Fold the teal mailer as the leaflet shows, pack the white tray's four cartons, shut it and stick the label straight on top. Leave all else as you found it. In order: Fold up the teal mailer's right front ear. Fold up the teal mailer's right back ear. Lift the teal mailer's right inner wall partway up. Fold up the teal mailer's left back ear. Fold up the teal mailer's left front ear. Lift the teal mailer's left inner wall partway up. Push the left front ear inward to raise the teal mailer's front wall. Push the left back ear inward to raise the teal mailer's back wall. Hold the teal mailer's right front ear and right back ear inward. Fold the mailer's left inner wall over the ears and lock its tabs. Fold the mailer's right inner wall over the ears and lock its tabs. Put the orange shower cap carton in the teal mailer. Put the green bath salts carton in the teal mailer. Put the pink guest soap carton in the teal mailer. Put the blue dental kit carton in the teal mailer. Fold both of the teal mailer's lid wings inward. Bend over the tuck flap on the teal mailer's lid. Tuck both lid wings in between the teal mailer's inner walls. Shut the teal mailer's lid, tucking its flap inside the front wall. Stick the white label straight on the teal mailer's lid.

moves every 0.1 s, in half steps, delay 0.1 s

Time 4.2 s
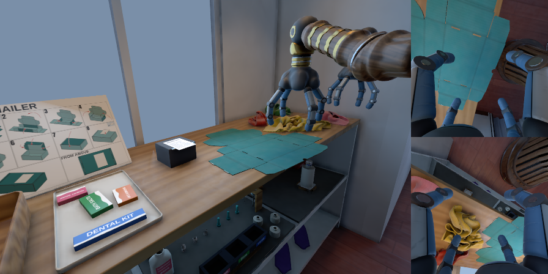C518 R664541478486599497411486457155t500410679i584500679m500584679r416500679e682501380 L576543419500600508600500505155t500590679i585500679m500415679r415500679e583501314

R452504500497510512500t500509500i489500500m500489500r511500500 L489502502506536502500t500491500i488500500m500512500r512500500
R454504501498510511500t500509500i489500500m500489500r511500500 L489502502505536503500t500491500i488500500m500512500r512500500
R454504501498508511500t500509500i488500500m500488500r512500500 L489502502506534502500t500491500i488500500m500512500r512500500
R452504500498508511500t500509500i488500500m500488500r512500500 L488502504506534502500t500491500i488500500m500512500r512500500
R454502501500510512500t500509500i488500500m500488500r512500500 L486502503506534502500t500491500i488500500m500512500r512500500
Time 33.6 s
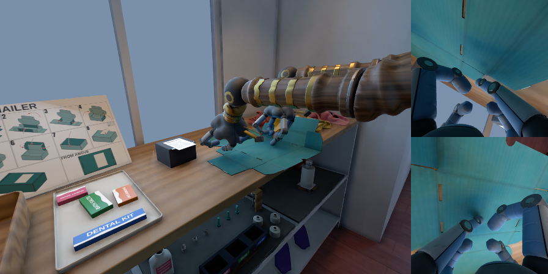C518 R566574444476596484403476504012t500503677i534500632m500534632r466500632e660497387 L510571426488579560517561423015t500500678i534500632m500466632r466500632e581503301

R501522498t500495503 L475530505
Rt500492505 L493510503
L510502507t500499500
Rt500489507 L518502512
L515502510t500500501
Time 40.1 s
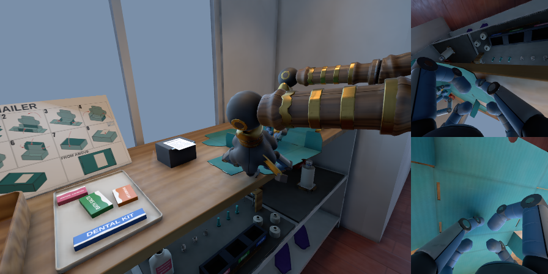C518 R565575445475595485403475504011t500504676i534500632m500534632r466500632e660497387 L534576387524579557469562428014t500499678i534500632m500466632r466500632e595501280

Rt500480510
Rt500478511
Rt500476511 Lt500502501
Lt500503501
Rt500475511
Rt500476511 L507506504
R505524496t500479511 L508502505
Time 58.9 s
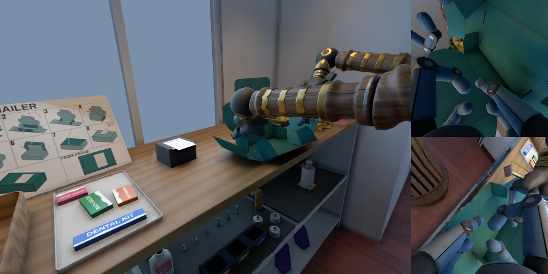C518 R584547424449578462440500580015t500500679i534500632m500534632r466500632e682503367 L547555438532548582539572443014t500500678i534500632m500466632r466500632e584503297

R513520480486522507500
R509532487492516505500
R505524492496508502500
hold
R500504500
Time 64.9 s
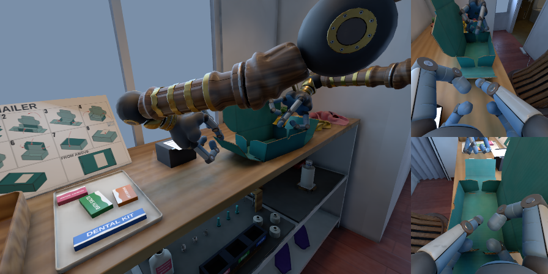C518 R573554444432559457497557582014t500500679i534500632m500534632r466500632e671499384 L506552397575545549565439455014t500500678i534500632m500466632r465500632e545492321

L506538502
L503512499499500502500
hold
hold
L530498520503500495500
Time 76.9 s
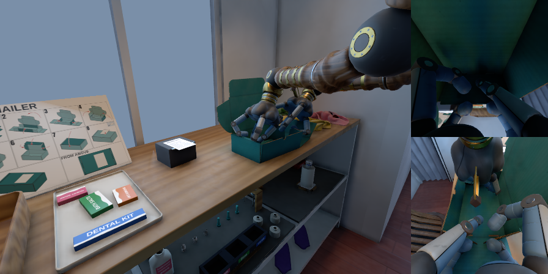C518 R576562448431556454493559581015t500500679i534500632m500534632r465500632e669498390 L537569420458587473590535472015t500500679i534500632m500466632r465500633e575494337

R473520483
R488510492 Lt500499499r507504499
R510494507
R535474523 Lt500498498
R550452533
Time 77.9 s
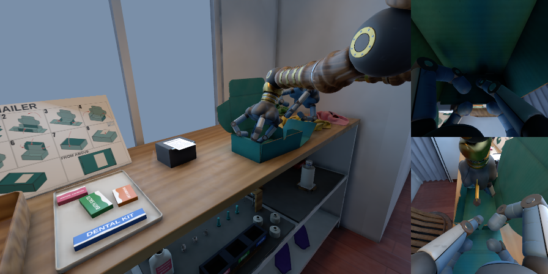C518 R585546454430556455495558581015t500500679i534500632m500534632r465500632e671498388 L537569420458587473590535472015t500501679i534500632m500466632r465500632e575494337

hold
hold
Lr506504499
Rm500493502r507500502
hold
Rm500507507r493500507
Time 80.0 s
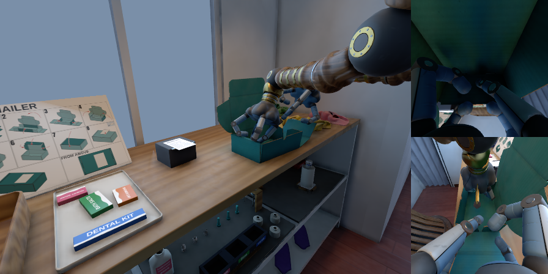C518 R586544454427549452490562578046t500500679i534500632m500566658r434500658e671498390 L537569420457586473589536472015t500501679i534500632m500466632r466500632e575494337

R498504499487500520500m500505503r495500503
R497504498487500520500m500505503r495500503 Lr504504499
R497504498487500520500m500505503r495500503 L492526487498498496500m503498504
R497504498487500520500m500505503r495500503
R497504498488500518500m500505503r495500503
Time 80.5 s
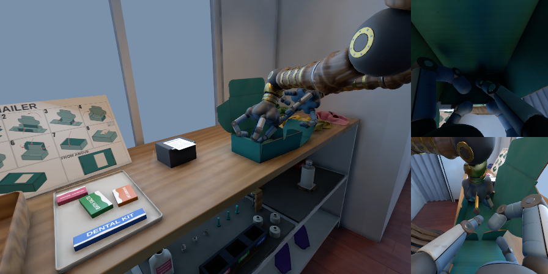C518 R585544454419527448478568570054t500500679i534500632m500574663r426500664e670496395 L537569420456585472588537471015t500501679i534500632m499466633r467500632e576494337

R497502498490500515500m500505503r495500503 Lr503504500
R497502498491500513500m500505502r495500502 Lm503498503
R497502498495502508500m500505502r494500502 Lm504498503
Rm500506502r494500502
Rm500506502r494500502 Lt500496498r502503500
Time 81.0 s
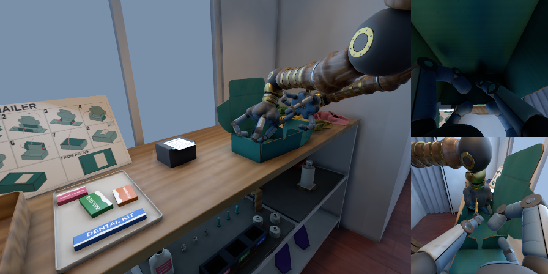C518 R585543454416510446468570564062t500500679i534500632m500582668r418500668e668494400 L537569420456585472589537471015t500500679i534500632m499466633r467500632e576494337

Rm500506502r494500502 Lm504499503
Rm500506502r494500502
Rm500506501r494500501 Lt500496498
R498504499m500506501r494500501
Rm500506501r494500501 Lm505499502r501503501
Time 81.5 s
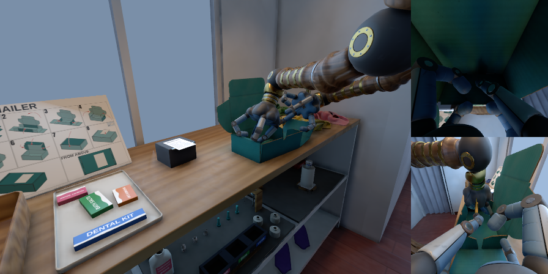C518 R585544454416511446468570564073t500500679i534500632m500592671r407500671e668494400 L537569420456585472589537472015t500500679i534500632m499466633r467500631e576494337

Rm500506501r494500501
R498502496m500506501r494500501
Rm500506501r494500500
Rm500506500r494500500 Lm504500502
Rm500506500r494500500 Lr500503501
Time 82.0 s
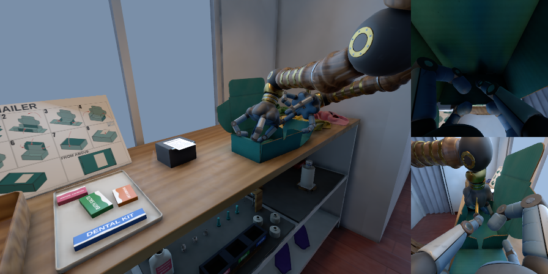C518 R585544454416511446468570564084t500500679i534500632m500603672r396500672e668494400 L537569420456585472589536472015t500500679i534500632m500465632r467500631e576494337

Rm500506500r494500500
R498502499m500506500r494500500 Lm504501502r500503502
Rm500506500r494500500 L492524487
Rm500506499r494500499
Rm500506499r494500499 Lt500497498m503501502
Rm500506499r494500499
Rm500506499r494500499 Lr499503502
Rm500506499r494500498 Lm503502502
Rm500506498r494500498
Rm500506498r494500498
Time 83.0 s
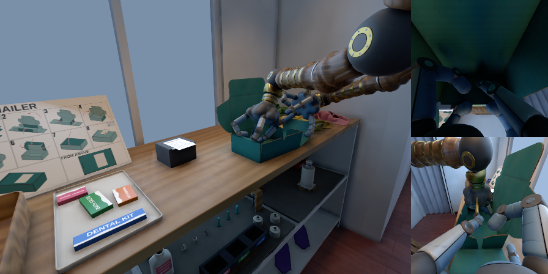C518 R585544454416511446468570564104t500500679i534500632m500623670r377500669e668494400 L536569420456585472589537472015t500500679i534500632m500465632r466500632e576494338

Rm500506498r494500498
Rm500506498r495500498 Lr499503503
Rm500505498r495500498
hold
Lt500496497
Lm503502502r499502503
Lt500495497
Lt500494497
hold
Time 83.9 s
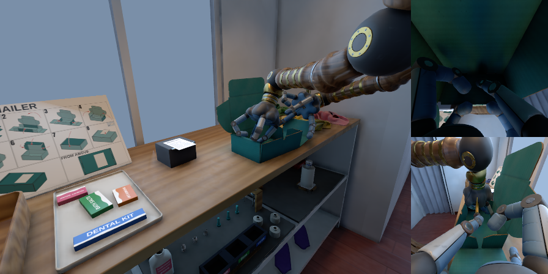C518 R585544454416511446468570564112t500500679i534500632m500632667r367500666e668494400 L536569420456585472589537472016t500501679i534500632m500466632r466500632e575494338

Rm500507494r494500495
hold
hold
Lt500494497
hold
Lm503503502
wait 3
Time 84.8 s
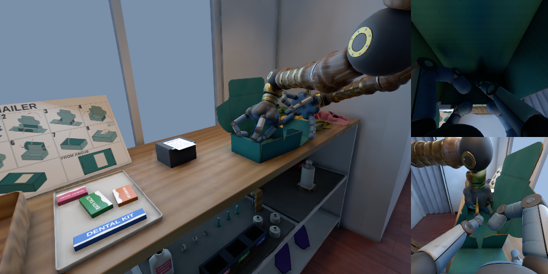C518 R585544454416511446468570564117t500500679i534500632m500637662r362500662e668494400 L536569421456585472589537472015t500500679i534500632m500466633r466500632e575494338

Lr499502502
Lm503503501
Lt500494496
hold
R493502496500498500500
R474506485498498503500 Lm504503501
R457510474
R458508473499500502500 Lt500493496r499501502
R469504478
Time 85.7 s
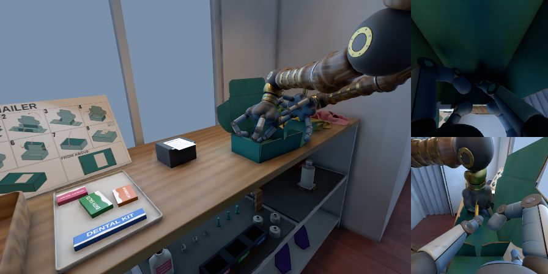C518 R578545450417508445466570562117t500500679i534500632m500637662r362500662e666494400 L536569421456585472589537472014t500500678i534500632m500466632r466500632e575494338

R483502489
hold
R498502499
hold
Rm500493506r507500506
Rm500489508r512500509
Rm500489508r513500509 Lm503503501
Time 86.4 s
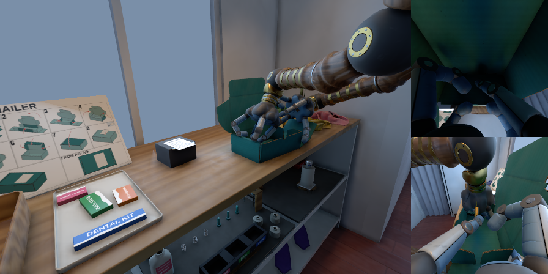C518 R575545448417508446466570562117t500500679i534500632m500636663r363500662e666494399 L536569421456585472589537472014t500500678i534500632m500466632r466500632e576494338

Rm500487508r517500510
R497500498m498486508r518502510 Lt500495497
Rm496488507r516504508 Lm504503500
Rm495492505r513505507 Lr500502501
Rm494495503r511506506 L498524489498500496500
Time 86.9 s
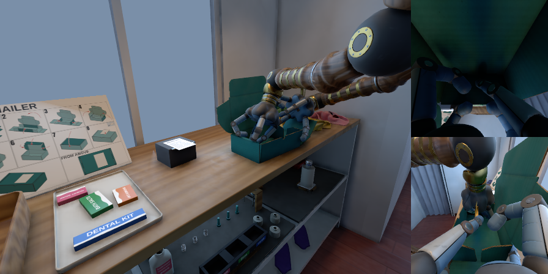C518 R576545449417509445467571562104t500500679i534500632m503624672r372497669e666494399 L536569420456585472589537473015t500500678i534500632m499465633r465499633e575494337

Lm504504500r501503501
Rm496495502 L498520489
Lt500496498
hold
hold
Rm500511493r493500495
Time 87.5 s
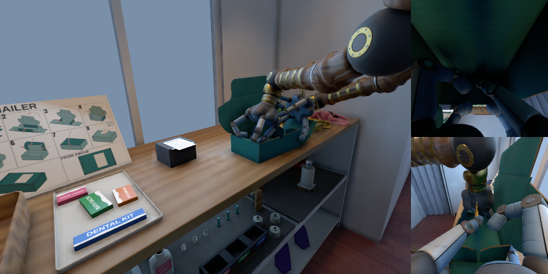C518 R576545449417509445467570563103t500500679i534500632m500623672r374500671e666494398 L536569420456585472589537473014t500499678i534500632m500466632r465500632e575494338

Rm500514491r489500492
Rm500515490r487500491 Lr501502501
Rm500505497r494500496
Rm500497502r502500502
Rm500494504r506500504
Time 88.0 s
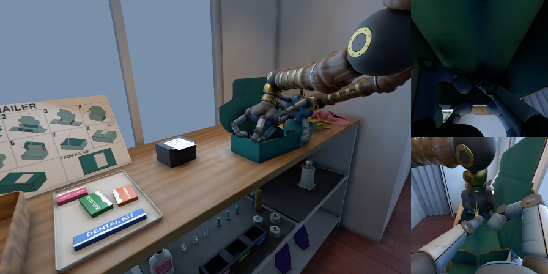C518 R575545448417508445466570562118t500500679i534500632m500637663r362500662e666494399 L536569420456585472589537473014t500500679i534500632m500466632r466501632e575494338

Rr506500504
Lt500497498
Lr501501501
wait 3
Lm503502502
hold
R499500497
Lr501500501
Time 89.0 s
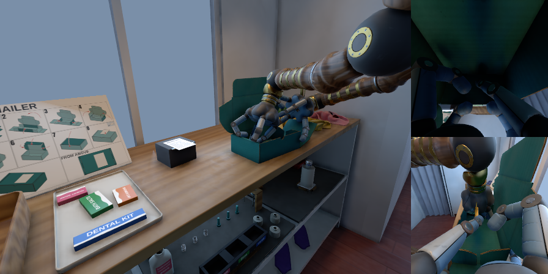C518 R575545448417508446466570562112t500500679i534500632m500631667r369500667e666494399 L536569420456585472589537473014t500500678i534500632m500466632r466500632e575494338

hold
hold
R515498510 L498508492505498489500
R533494522 L502496494511496483500r501500502
R547492526503500495500 L501494496515498477500t500499500m501501501
R555492529508500488500 L501494496517500470500r499500500
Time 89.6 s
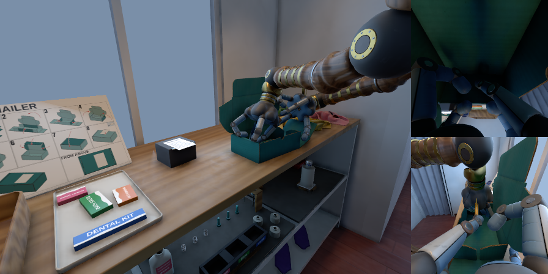C518 R579544451416508446466570562112t500500679i534500632m500631667r369500667e667494400 L536568420461588475591534475011t500498677i534500632m503467633r467500633e575495335

R567490532512498482500 L499494497518500469500t500502501r499500499
R576490538515498477500 L501496498519500472500t500502501m498499499
R579490540516498475500 L499496497519500472500t500502501m498498499
R577490539516498475500 L499498497520500470500m498498499r500500499
R565492533514498478500 L498498499520500470500
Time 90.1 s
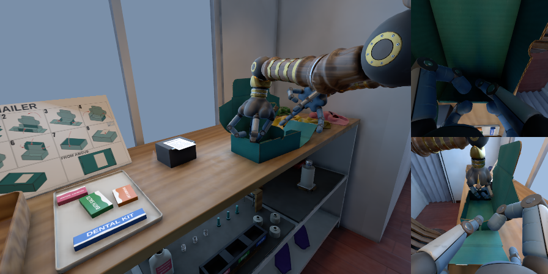C518 R599542462420529448479568571112t500500679i534500632m500631667r369500667e672495399 L537567421486599491597512479013t500499678i534500632m501467632r466500633e574498326

R550496523511498483500 L498498496519500472500
R527498513507498490500 L498498496519498472500
L499498497519500472500
L499500497519500472500
L501500498519500472500
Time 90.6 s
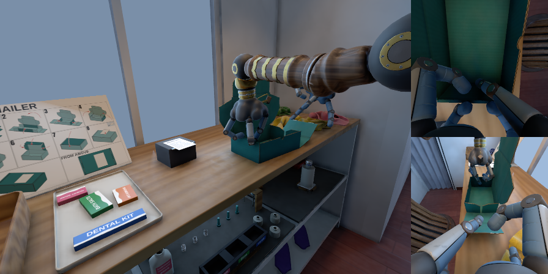C518 R610541468425544450487564576112t500500679i534500632m500631667r369500667e675495400 L538566421514599509597488479014t500500679i534500632m500466632r466500632e573499320

L503502499516500475500
L503504499513500480500
Lr499500502
L501502498502500497500
hold
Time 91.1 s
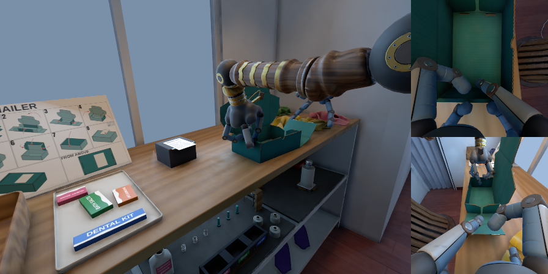C518 R610541468425544450487564576112t500500679i534500632m500631667r369500667e675495400 L539565422532592521593472477014t500500679i534500632m500466632r466500631e572499319

hold
Rm500475508r525500508
Rm500428497r572500497 Lr500499501
Rm500413465r587500465
Rm500435459r563500463
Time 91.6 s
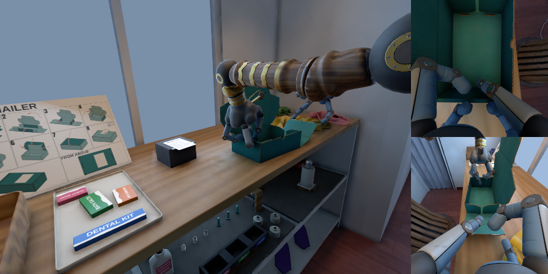C518 R610541468425544450487564576061t500500679i534500632m500581673r420500673e675495400 L539565422533592521593472477014t500500679i534500632m500466632r466500631e572499319

Rr526500473 Lr499500502
Rm500492490r507500493
Rm500497496r504500494
Rr503500494
hold
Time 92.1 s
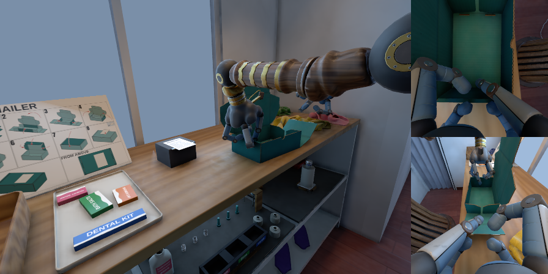C518 R610541468425544450487564576015t500500679i534500632m500535633r465500635e675495400 L539565422533592521593472477014t500500679i534500632m500466632r466500632e572499319

R504506498
R521530501504502493500 L503504499
R536558507508502488500 L504506501502502501500
R536580507508502488500
R522584503508502491500
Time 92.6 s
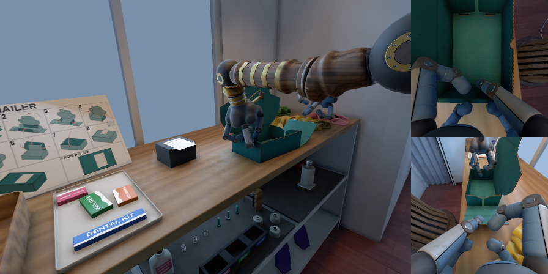C518 R615550469427549452491562578015t500500679i534500632m500535632r466500632e676495400 L539565422533592521593473476014t500500679i534500632m500466632r466500631e572499319

R492558490499502504500 Lr499499503
R460526477489500517500
R447492468487500520500 Lm500500501
R444470461488500518500
R442466457489500517500 Lr498499503
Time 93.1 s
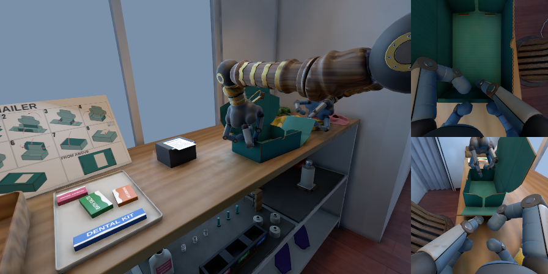C518 R608558464422538450484565574015t500500679i534500632m500535632r466500632e675494403 L539565422532592521593473476014t500500679i534500632m500466632r466500631e572499319

R439470458489500517500t500498500
R435480457490502515500 Lr498499504
R433490456491502513500t500499500
R439496458498500506500
R446502465505500496500t500501500 Lm500500501
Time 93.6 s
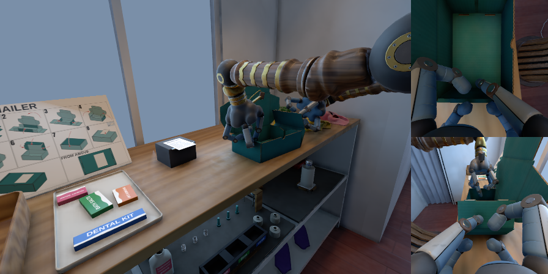C518 R590551452418524447476569568016t500499679i534500632m500535632r466500632e671496397 L539565422532592521593473476014t500500679i534500632m500466632r466500632e572499319

R452506471509502487500t500501500 Lr498500504
R459510475513502480500
R465514480516500475500
R470518483519500472500
R475518486519500472500 L503506499501500498500
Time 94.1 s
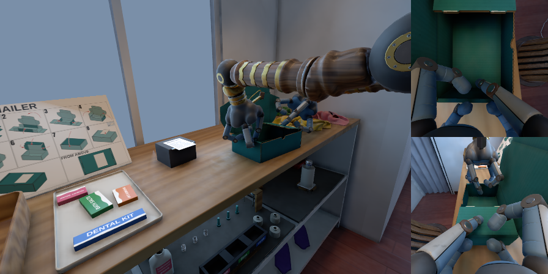C518 R578554446425544451487564576015t500500679i534500632m500535632r466500632e671498388 L539565422532592521593473476014t500500679i534500632m500466632r466500632e572499319

R482518491519500472500
R488514497518502476500
R492510497515502481500 Lr498499504
R495508497507500490500
Lm500499501
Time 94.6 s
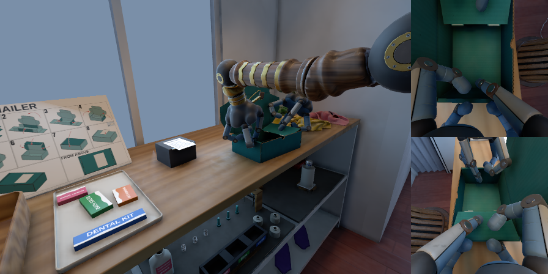C518 R575558445437567460502553585016t500499679i534500632m500535632r466500632e671499384 L539565422533592521593472476014t500500679i534500632m500466632r466500632e571499319

R498504496500500500500
Rt500501499
R499504497501500498500 L501502498
R499510497507500490500r500501501 L492474490
R498516499513498480500 L477444480499500502500
